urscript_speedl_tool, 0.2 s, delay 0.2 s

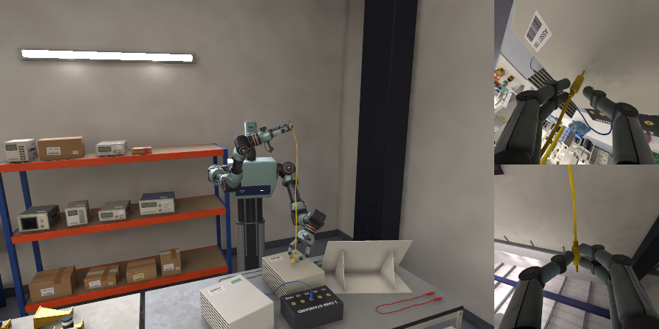R 194 99 1380, 94 -33 1, -1 0 100, 5, tips 0 -12 144, 12 11 145, -12 10 145. L 223 759 1373, -53 80 -28, 84 46 -28, 18, tips 0 18 145, 12 -17 147, -12 -17 147. Base. Camera 939, 0 19 98, 100 2 0

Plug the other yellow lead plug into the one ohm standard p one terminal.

speedl(in_tool([0.000, 0.000, 0.000, 0.00, 0.00, 0.00]), a=5) # right
rq_move(255) # right
set_thumb([0.000, 0.000, 0.000]) # right
set_index([0.000, 0.000, 0.000]) # right
set_middle([0.000, 0.000, 0.000]) # right
speedl(in_tool([0.000, 0.000, 0.000, 0.00, 0.00, 0.00]), a=5) # left
rq_move(247) # left
set_thumb([0.000, -0.014, 0.000]) # left
set_index([0.000, 0.013, 0.000]) # left
set_middle([0.000, 0.013, 0.000]) # left
set_base([0.000, 0.000, 0.00])
